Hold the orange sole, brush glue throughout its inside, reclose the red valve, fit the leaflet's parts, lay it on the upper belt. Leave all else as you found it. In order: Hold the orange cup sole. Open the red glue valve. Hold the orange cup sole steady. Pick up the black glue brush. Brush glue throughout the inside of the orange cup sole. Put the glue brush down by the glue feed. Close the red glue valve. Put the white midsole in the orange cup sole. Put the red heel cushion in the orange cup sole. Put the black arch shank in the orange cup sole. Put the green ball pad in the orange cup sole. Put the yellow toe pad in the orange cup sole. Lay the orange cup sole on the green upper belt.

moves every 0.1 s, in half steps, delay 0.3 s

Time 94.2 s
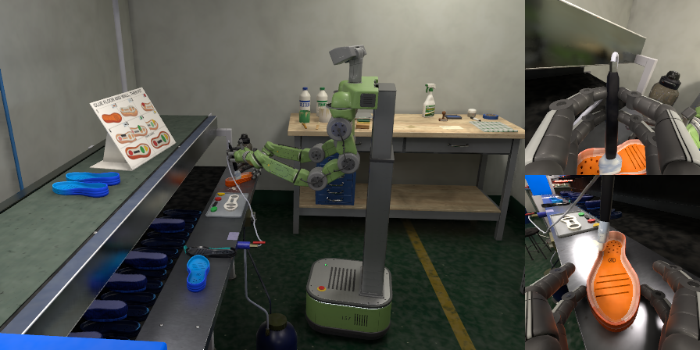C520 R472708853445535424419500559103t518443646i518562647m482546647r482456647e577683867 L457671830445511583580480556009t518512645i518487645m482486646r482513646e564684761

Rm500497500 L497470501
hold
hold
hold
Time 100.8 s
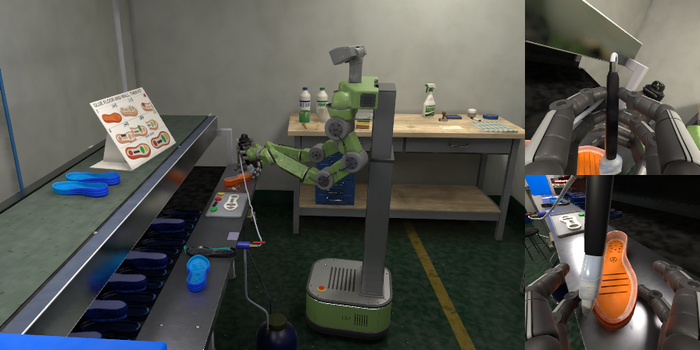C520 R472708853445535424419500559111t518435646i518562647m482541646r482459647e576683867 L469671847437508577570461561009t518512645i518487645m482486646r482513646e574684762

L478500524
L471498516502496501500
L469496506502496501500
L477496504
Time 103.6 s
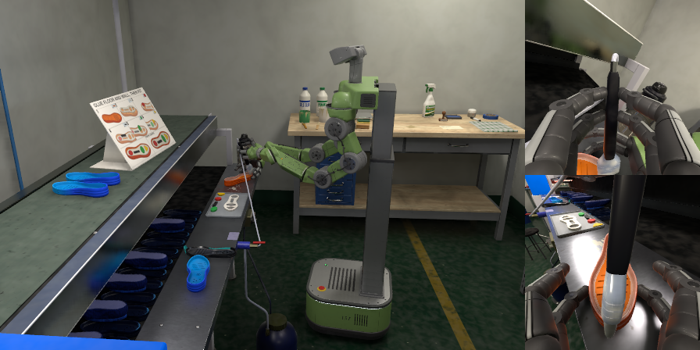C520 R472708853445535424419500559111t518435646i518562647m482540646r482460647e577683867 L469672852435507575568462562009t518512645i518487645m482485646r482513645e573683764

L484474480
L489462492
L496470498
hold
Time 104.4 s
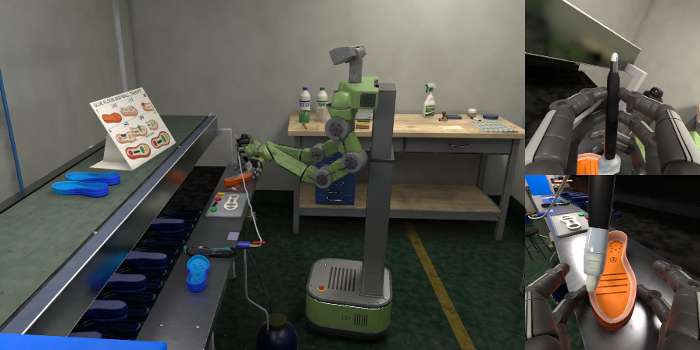C520 R472708853445535424419500559111t518435646i518562647m482540646r482460647e577683867 L467666845437507577570461560009t518512645i518487645m482485646r482513645e572682762

L470528529515496490500
L476536523
L491536509505498496500
L497524496
L494510490499500502500
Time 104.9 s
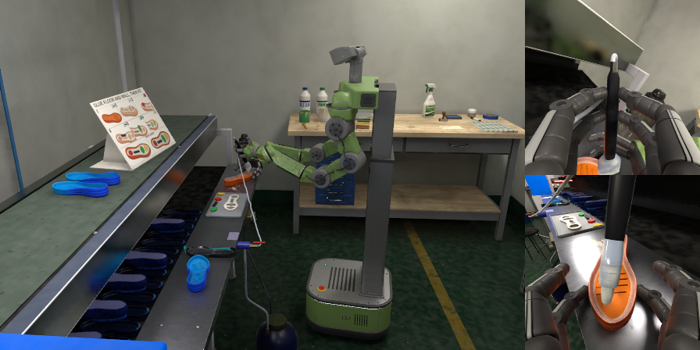C520 R472708853445535424419500559111t518435646i518562647m482540646r482460647e577683867 L463669848436506577568456559009t518512645i518487645m482485646r482513645e569682764

L487502486494500506500
L483496486491500509500
L483492482484500512500
L486492479483500514500
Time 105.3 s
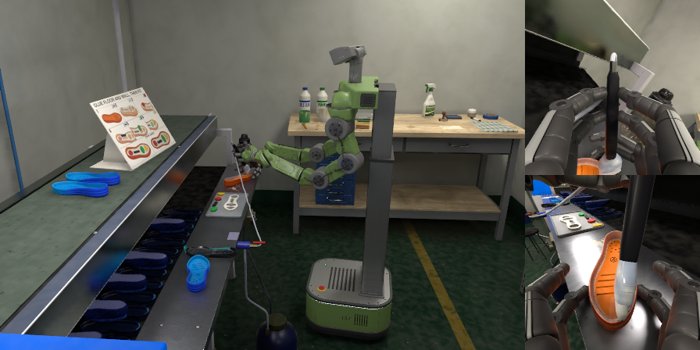C520 R472708853445535424419500559111t518435646i518562647m482540646r482460647e577683867 L461674849436505577566454559009t518512645i518487645m482486646r482514646e568684765

L486492479487500511500
L488494480492500507500
L488498480494500506500
L487498477
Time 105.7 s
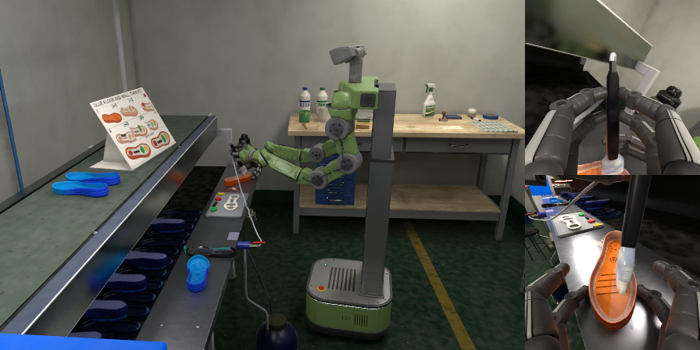C520 R472708853445535424419500559111t518435646i518562647m482540646r482460647e576683867 L458673845436507576569464562009t519512645i518487645m482487646r482515646e566684765

L487498477498498504500
L486498476496498503500
L486498476
L487498477496500503500
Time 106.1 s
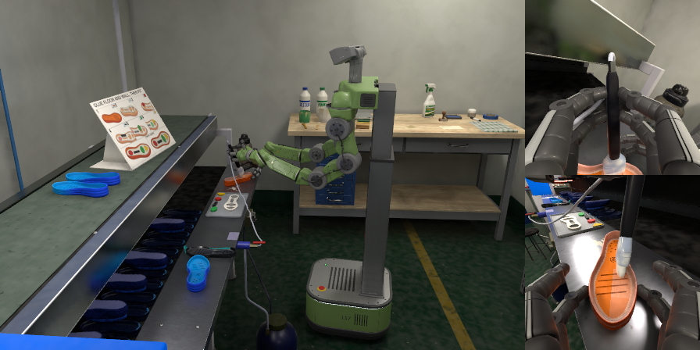C520 R472708853445534424419500559111t518435646i518562647m482540646r482460647e576683867 L455673841435508576571469563009t519512645i518487645m482488646r482515646e565684764

L487498477
L485498478
L484498480496500503500
L483498482
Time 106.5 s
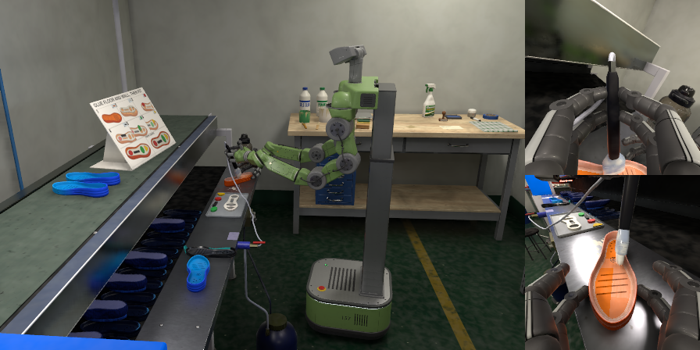C520 R472708853445535424419500559111t518435646i518562647m482540646r482460647e576683867 L452672837435508575570470564009t519512645i518487645m482488646r482515646e564684763

L483498482498500504500
L482498479498500504500
L482498479495500504500
L484498480495498504500
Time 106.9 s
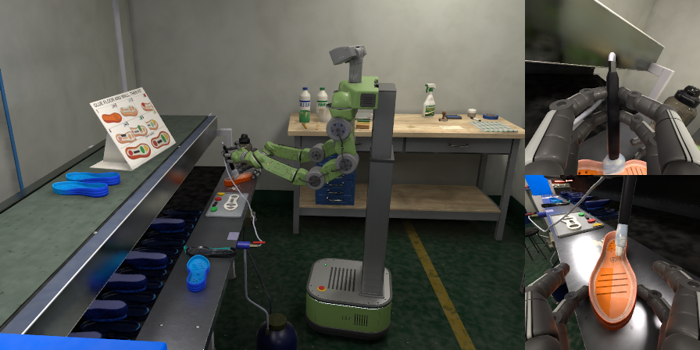C520 R472708853445535424419500559111t518435646i518562647m482540646r482460647e576683867 L448672833435509575571471565009t519512645i518487645m482488646r482515646e561683763

L486498483495498504500
L490498485495500504500
L491498484495500504500
L490498481
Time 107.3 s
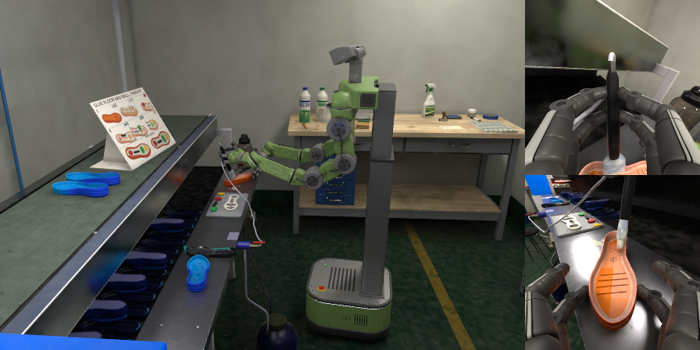C520 R472708853445535424419500559111t518435646i518562647m482540646r482460647e577683867 L444672829434509575571474565009t519512645i518487645m482488646r482515646e559683762

L490498481496500503500
L490496485
L504484500500500500500
L525472521505500498500
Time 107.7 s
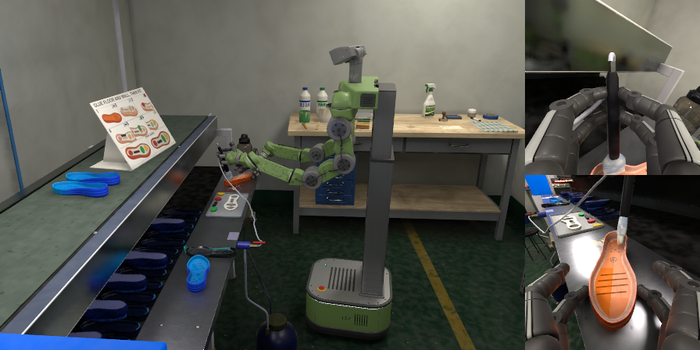C520 R472708853445535424419500559111t518435646i518562647m482540646r482460647e577683867 L442672825434509574571476566009t519512645i518487645m482488646r482515646e557683762

L553476545511500492500
L573492562516502488500
L583504573518502484500
L582506572518502484500
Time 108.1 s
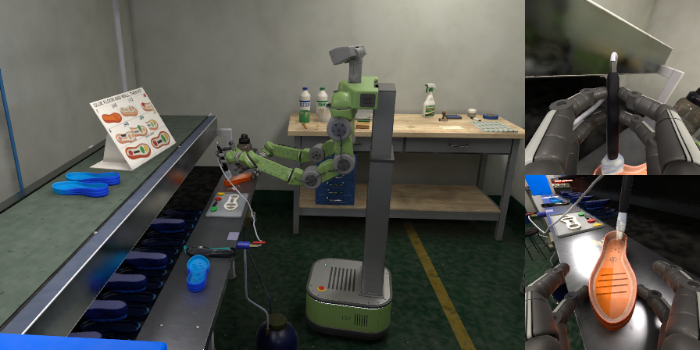C520 R472708853445535424419500559111t518435646i518562647m482540646r482460647e577683867 L442670825434509574571475566009t519513645i518487645m482487646r482515646e557682762

L570508563516502488500
L557514549515502490500
L531522526
L510526503
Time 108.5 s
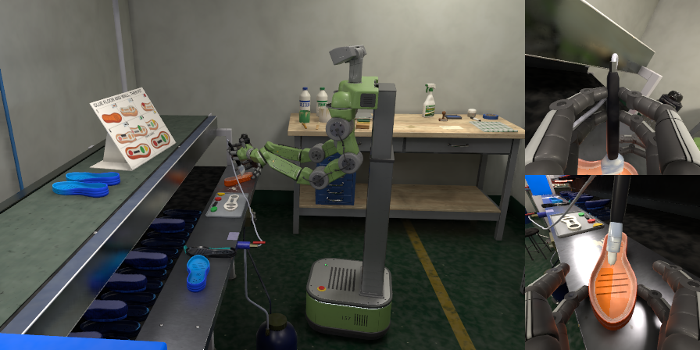C520 R472708853445535424419500559111t518435646i518562647m482540646r482460647e577683867 L458669839435507576568461562009t519513645i518487645m482487646r482515646e568683763

L499516490
L495504484498500504500
L493494480492500507500
L490492476484500512500
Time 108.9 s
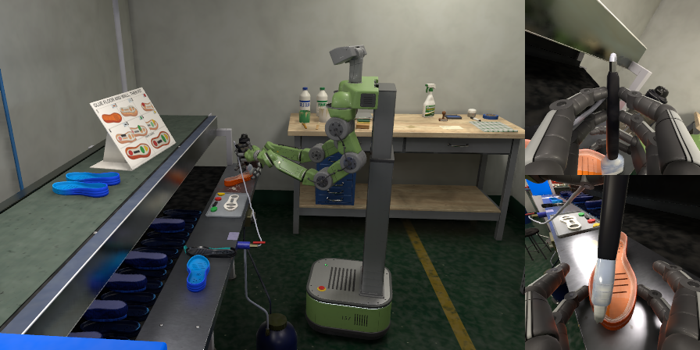C520 R472708853445535424419500559111t518435646i518562647m482540646r482460647e576683867 L465674846436505576566454559009t519513645i518487645m482487646r482515646e572685762

L487492477483500514500
L487492482487500511500
L486494483492500507500
L485496481495500504500
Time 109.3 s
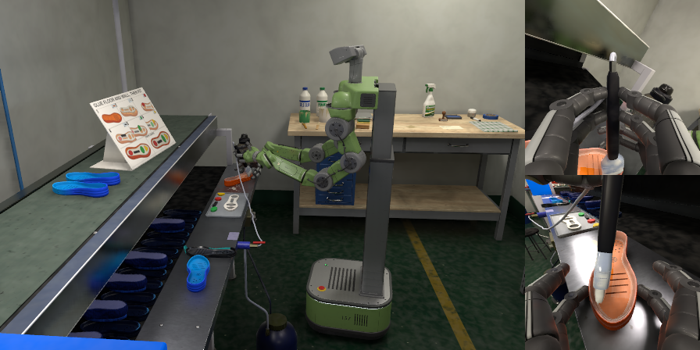C520 R472708853445535424419500559111t518435646i518562647m482540646r482460647e576683867 L463674842436507576568460561009t519513645i518487645m482487646r482515646e572685762

L485498481496500503500
L484498480
L483498482499498502500
L483496482498498504500
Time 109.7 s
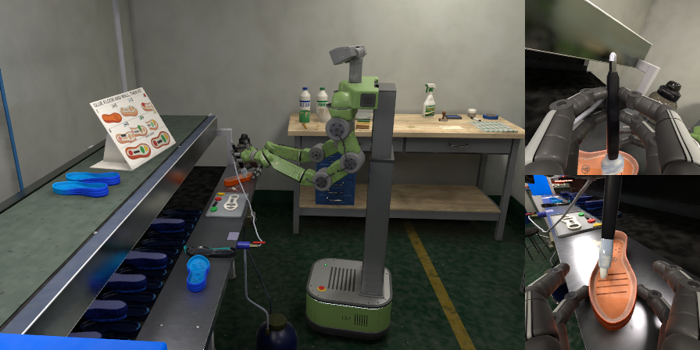C520 R472708853445535424419500559111t518435646i518562647m482540646r482460647e576683867 L460673839435508576570468564009t519513645i518487645m482487646r482515646e570685762

L483498482
L483498482
L484498480497500501500
L484500480496500503500
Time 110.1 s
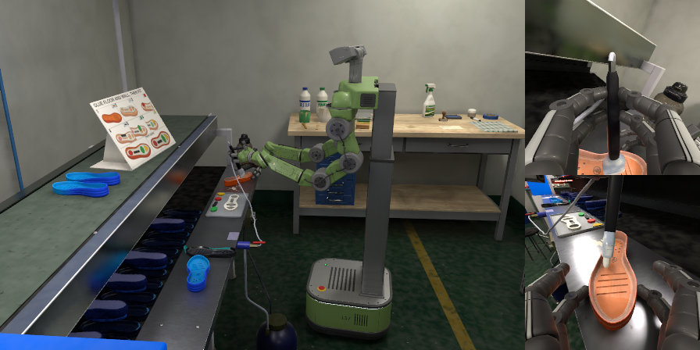C520 R472708853445535424419500559111t518435646i518562647m482540646r482460647e577683867 L457672835434508575570470565009t519513645i518487645m482487646r482515646e568685762

L484498480
L484498480
L484498480498500504500
L482498479495500504500
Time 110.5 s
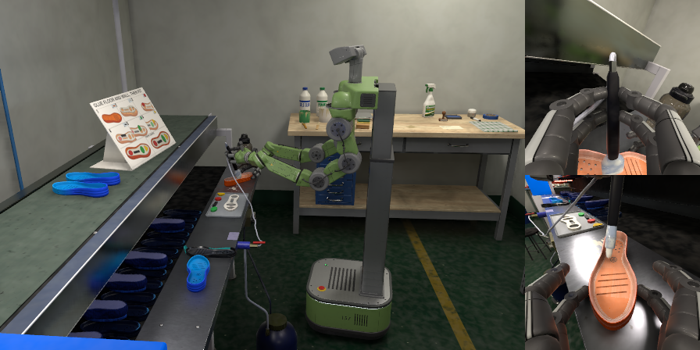C520 R472708853445535424419500559111t518435646i518562647m482540646r482460647e577683867 L453672831435509575571472565009t519513645i518487645m482488646r482515646e566685762

L482498479495498504500
L484498482496498503500
L487498486495500504500
L487498486
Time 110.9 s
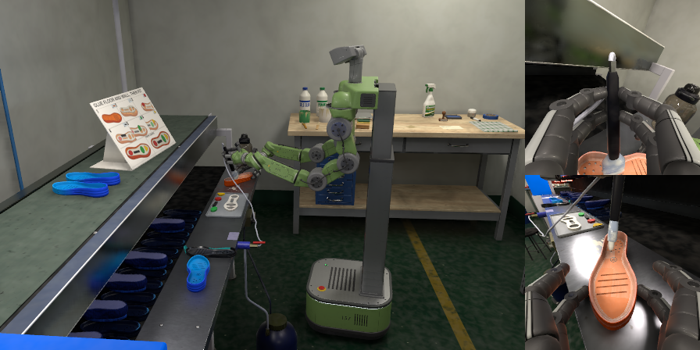C520 R472708853445535424419500559111t518435646i518562647m482540646r482460647e577683867 L449672827434509575571474565009t519512645i518487645m482488646r482515646e563684761

L487498486496500503500
L487498486496500503500
L489492487
L493486492
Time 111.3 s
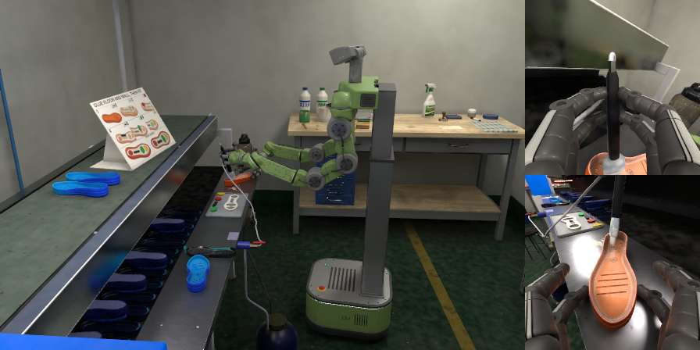C520 R472708853445535424419500559111t518435646i518562647m482540646r482460647e577683867 L446672824434509575571476566009t519512645i518487645m482488645r482515646e560684761

L513478518505500498500
L535478549510500494500
L553488574515500490500
L559498580517500486500
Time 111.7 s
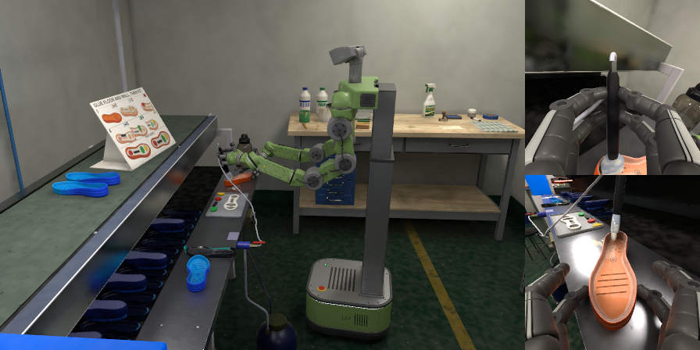C520 R472708853445535424419500559111t518435646i518562647m482540646r482460647e577683867 L443671822434510574571477566009t519513645i518487645m482487646r482515646e558683761

L541502554
hold
hold
L499498497501502498500
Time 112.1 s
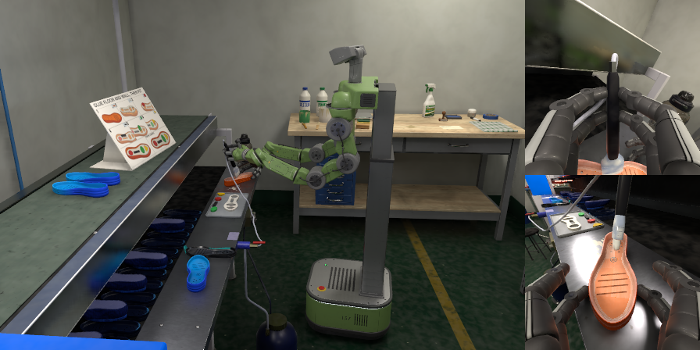C520 R472708853445535424419500559111t518435646i518562647m482540646r482460647e577683867 L452669835434508575569467564009t519513645i518487645m482487646r482515646e564683763

L501498498
L503498499
L505500503502500501500
L524500531507500495500
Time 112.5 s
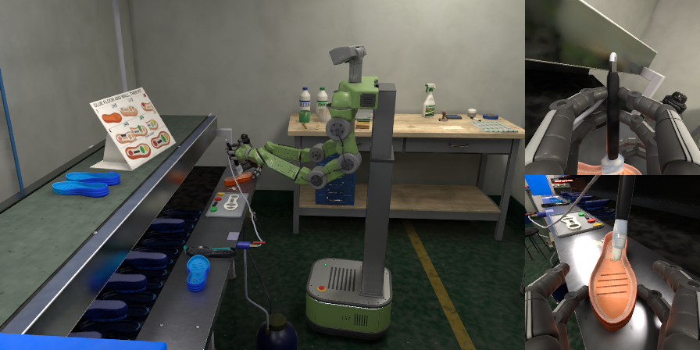C520 R472708853445535424419500559111t518435646i518562647m482540646r482460647e576683867 L454669837435507576569464563009t519513645i518487645m482487646r482515646e564683763

L545504563513502489500
L549512565513502489500
L535520544510500494500
L514524517
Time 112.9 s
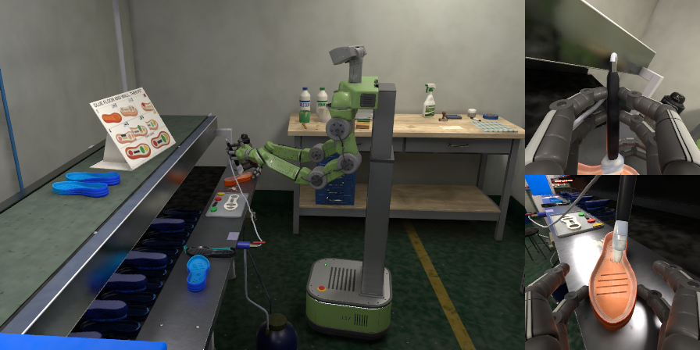C520 R472708853445535424419500559111t518435646i518562647m482540646r482460647e577683867 L455669840435507576569462562009t519513645i518487645m482487646r482515646e565683764

L498520499
L490508493499502502500
L488500489495502504500
L486494483489500508500
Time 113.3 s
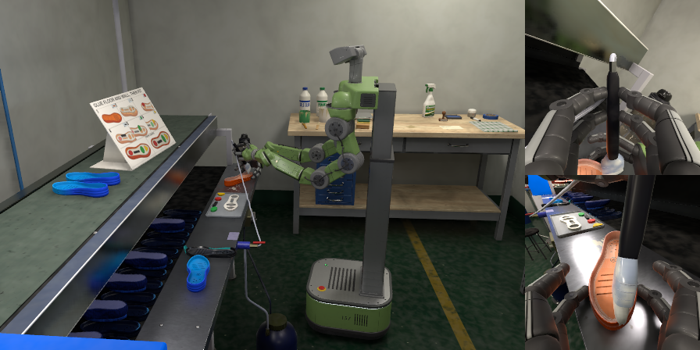C520 R472708853445535424419500559111t518435646i518562647m482540646r482460647e577683867 L462673849436505576566454559009t519513645i518487645m482487646r482515646e569684765

L484490480483498514500
L484490480483500514500
L485492481488500509500
L488498480494500506500
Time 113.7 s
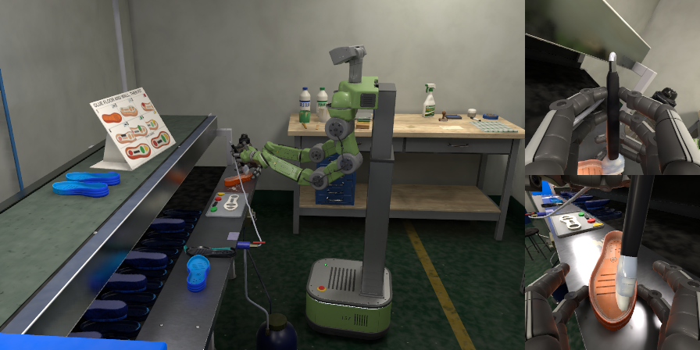C520 R472708853445535424419500559111t518435646i518562647m482540646r482460647e577683867 L459674847436506577568458560009t519513645i518487645m482487646r482515646e567684765

L489498478
L487498477496498503500
L487498477
L487498477
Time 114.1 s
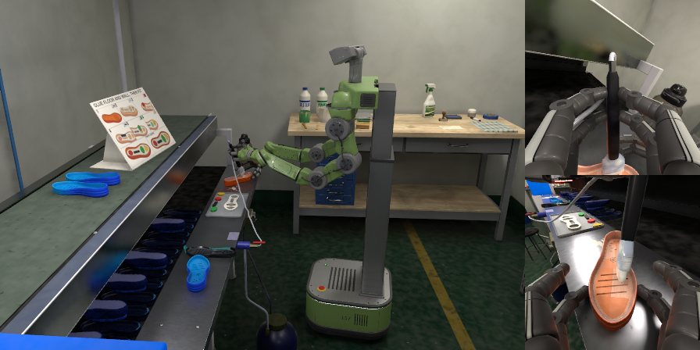C520 R472708853445535424419500559111t518435646i518562647m482540646r482460647e577683867 L456673843435508576571468563009t519512645i518487645m482488645r482515646e565684764

L487498477498500504500
L487498477
L486498476496500503500
L485498478
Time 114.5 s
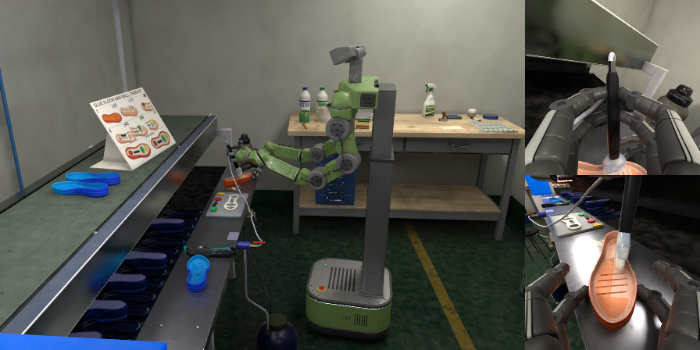C520 R472708853445535424419500559111t518435646i518562647m482540646r482460647e576683867 L453672839435508575570469564009t519512645i518487645m482488645r482515646e564684764

L484498480496500503500
L483498482
L483500482
L481498481498498504500
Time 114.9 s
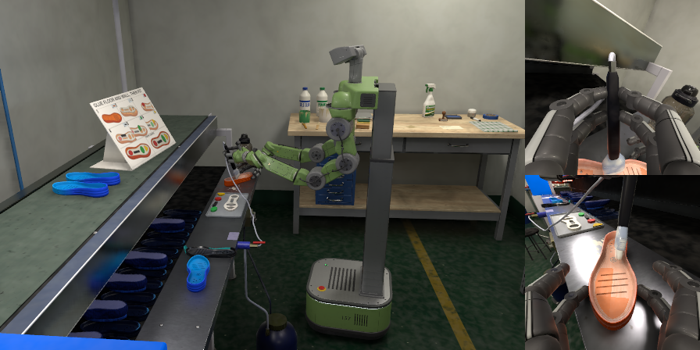C520 R472708853445535424419500559111t518435646i518562647m482540646r482460647e577683867 L450672834435508575571471565009t519512645i518487645m482488645r482515646e562684763

L482498479495498504500
L485498481495500504500
L487498482495500504500
L488498484495500504500
